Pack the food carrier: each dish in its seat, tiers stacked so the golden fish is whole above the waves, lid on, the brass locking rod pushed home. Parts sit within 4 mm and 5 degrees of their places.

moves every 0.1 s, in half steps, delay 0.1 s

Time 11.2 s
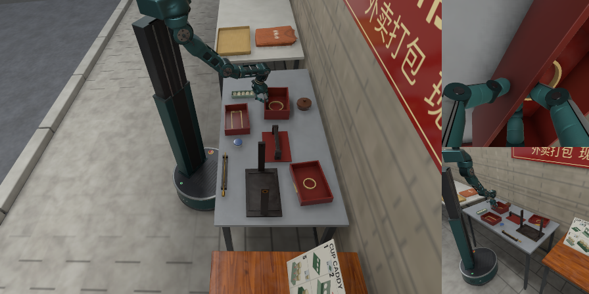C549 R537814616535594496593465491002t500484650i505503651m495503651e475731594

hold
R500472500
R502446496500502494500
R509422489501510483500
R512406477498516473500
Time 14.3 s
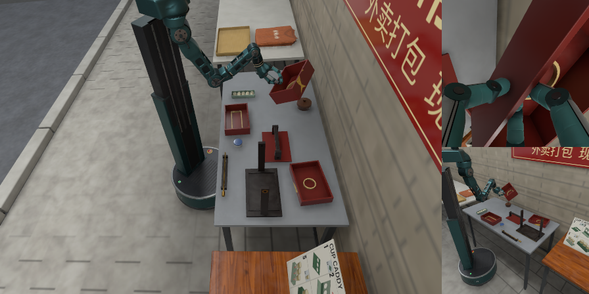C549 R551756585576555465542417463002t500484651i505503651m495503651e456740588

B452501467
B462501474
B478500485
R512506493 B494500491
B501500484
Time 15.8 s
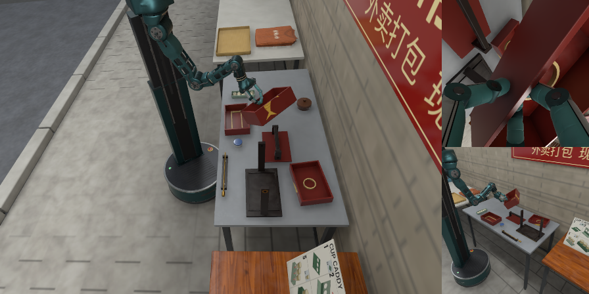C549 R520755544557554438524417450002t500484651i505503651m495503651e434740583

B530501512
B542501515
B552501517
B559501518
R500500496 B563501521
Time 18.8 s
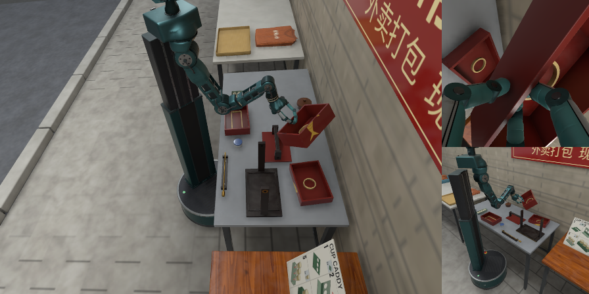C549 R562766512565554447532417454002t500484651i505503651m495503651e471750537

R500536500e500540500
R498538500e500540500
R498536502e500540500
R498536502e500540500
R500538500e500540500
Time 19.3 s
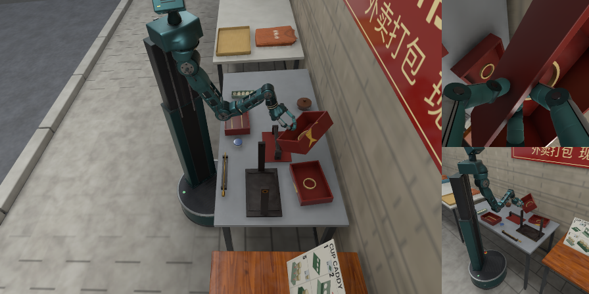C549 R562778512565554447532417454002t500484651i505503651m495503651e471761537

R500538500e500540500
R498536500e500540500
R498534502e500540500
R498530500e504540500
R498518500e506534501
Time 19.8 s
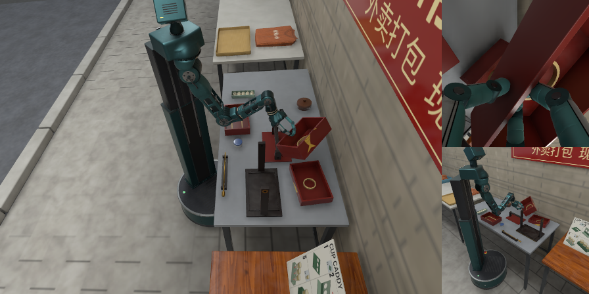C549 R562788512565554447532417454002t500484651i505503651m495503651e471772537

R498506500
hold
hold
hold
hold
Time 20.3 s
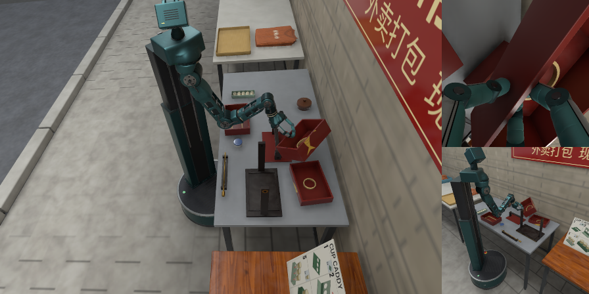C549 R562791512566554447531417454002t500484651i505503651m495503651e471776537

R495476493497508492500
R490452483496518483500
R485430474495526475500
R480416467495532469500
R474402461494536465500
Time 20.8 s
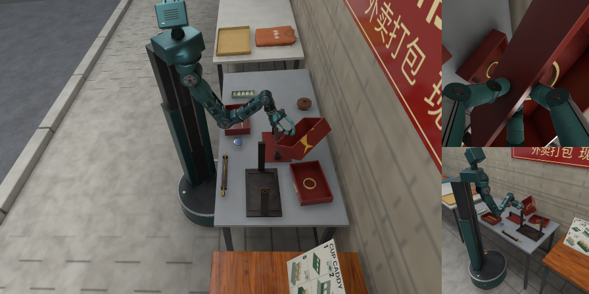C549 R560783509564547439518414453002t500484651i505503651m495503651e471776537

R467396454494538463500
R460398447494540461500
R452404440496540463500
R439422431498538466500
R428444423504536468500
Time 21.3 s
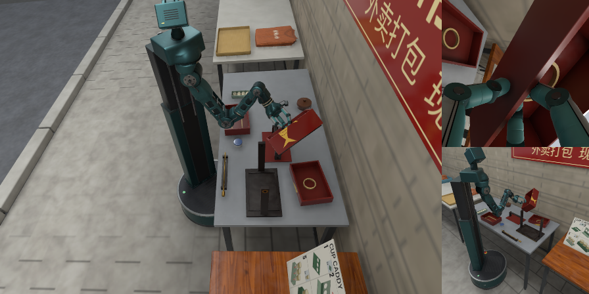C549 R550756495550526418474414456002t500484650i505503651m495503651e473775536

R417472420511536471500
R408496421519538472500
R411518429527538475500
R422532439531536475500
R435542450535536476500t500530481i464479462
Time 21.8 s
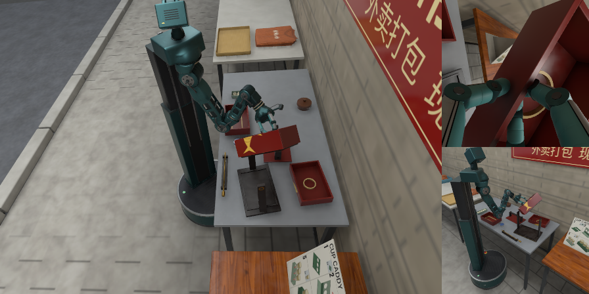C549 R529749475527529408438433460001t500484650i506503652m496502651e469777529

R446546462539536476500
R451548468539534478500
R455548473538534480500
R456550477540536482500
R458552481542536483500
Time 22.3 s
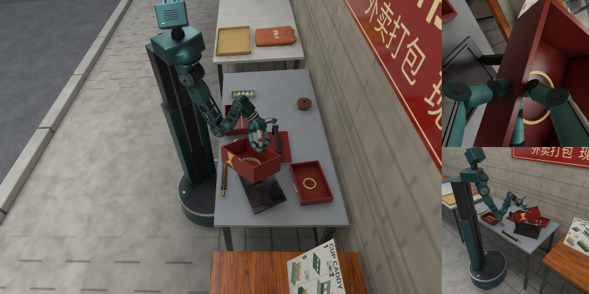C549 R514761463508557418414462465001t500484650i505503651m496503651e464778522

R462560482544538485500t500531480m534480464
R468566482546538489500
R474562481545538493500t500530480i465480463m535480463
R480556480544534499500
R488558485543530507500
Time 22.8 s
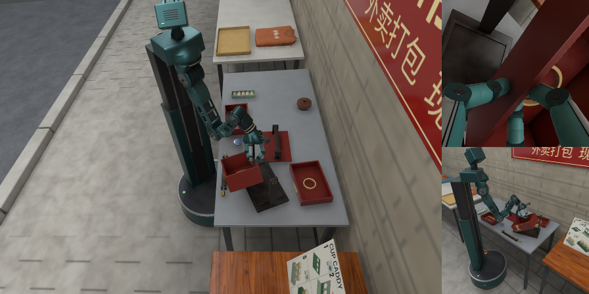C549 R505776459495582442403483484001t500484651i505503651m495503651e461777515

R494558483541528515500
R500556480536522518500
R503552476532516518500
R507546475526512517500
R509542475522510515500
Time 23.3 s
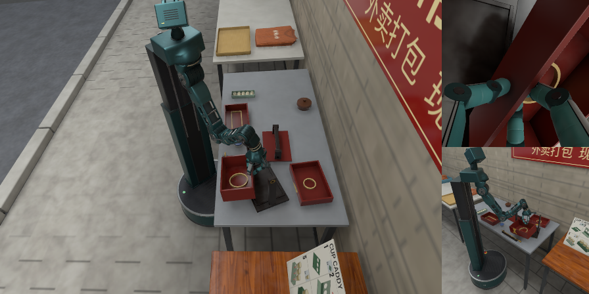C549 R502794454475595484403475503001t500484650i505503651m495503651e465772505

R510534479517506512500
R508526483513504510500
R505514491507502507500
hold
hold
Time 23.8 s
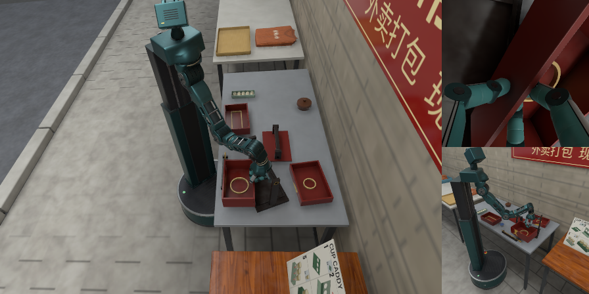C549 R504802449465594500406465504001t500484650i505503651m495503651e469766498

hold
hold
hold
R502496500504498502500
R502498500504496502500
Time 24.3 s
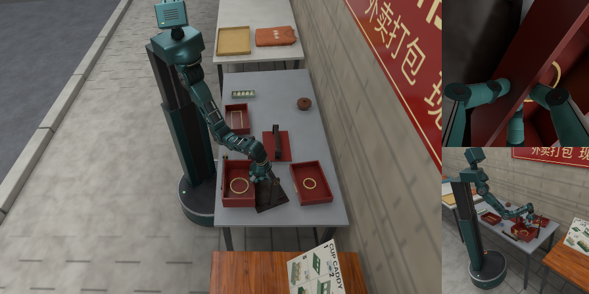C549 R504803449466594499406466504001t500484650i505503651m495503651e469767498

R502498502502494504500
R502498504502492504500
R500498504504492504500
R499496506504490504500
R499496506503490506500
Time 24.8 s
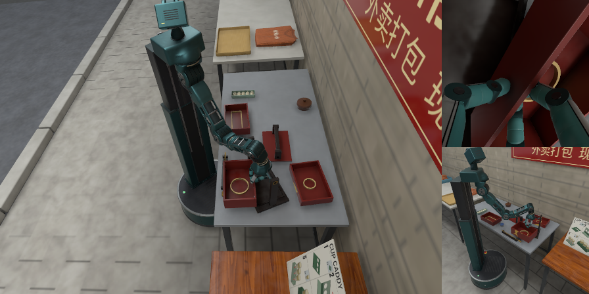C549 R504803450465594499406465498002t500484650i505503651m495503651e469766498

R499498506504488504500
R499498506504488504500
R499498506502486504500
R499496506502486502500
R499498508502488502500
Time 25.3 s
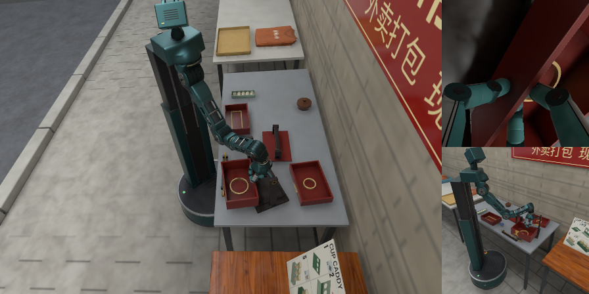C549 R504803451463593497408463486001t500484650i505503651m495503651e470766498

hold
hold
R500496500
hold
hold
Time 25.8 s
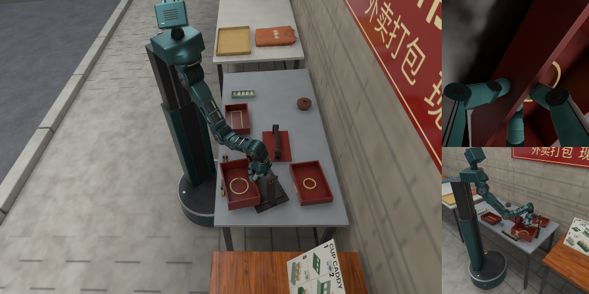C549 R504803452463593496409463481002t500484650i505503651m495503651e470766498

hold
R500498500
Re500492504
Re497482506
R500498502e495476507
Re495474507
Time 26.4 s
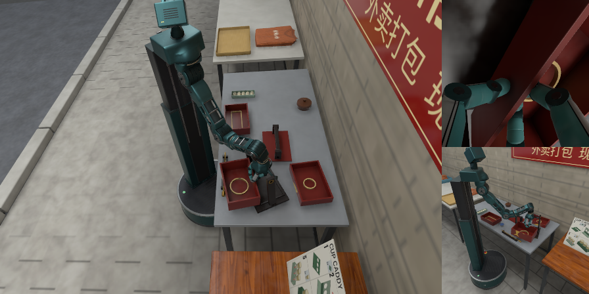C549 R504803452463593496409463481001t500484650i505503651m495503651e470764498

Re495472507
Re495476506
R500496500e498482504
Re500492502
hold
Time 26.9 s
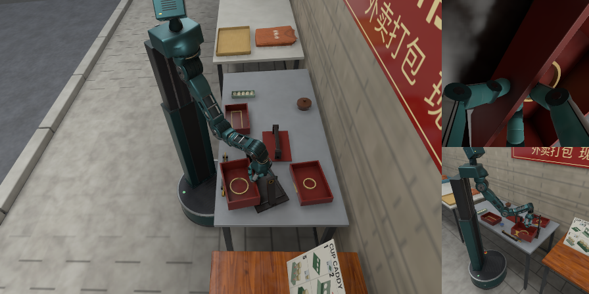C549 R504803452463593496409463481002t500484650i505503651m495503651e468758500

hold
hold
R500496504498494500500
R499494508498490498500
R497492510498486496500
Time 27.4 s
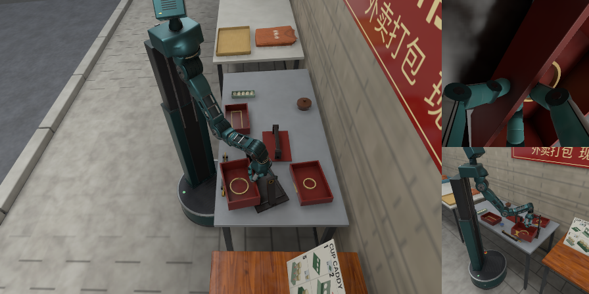C549 R504803452464593495409463480001t500484650i505503651m495503651e468759500

R497492510497486494500
R499492510497486494500
R497494510499486494500
R497494508499488494500
R499496506498492496500
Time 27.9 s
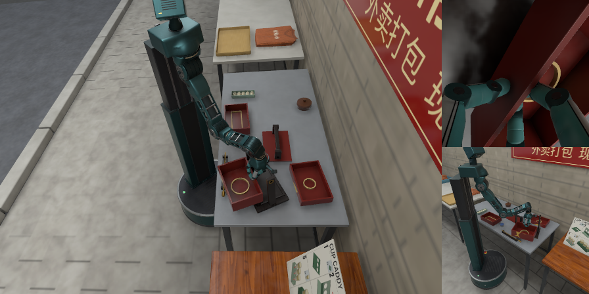C549 R504801454471595489410469469001t500484650i505503651m495503651e465761504

hold
R500496500
R500496500
hold
R502496502
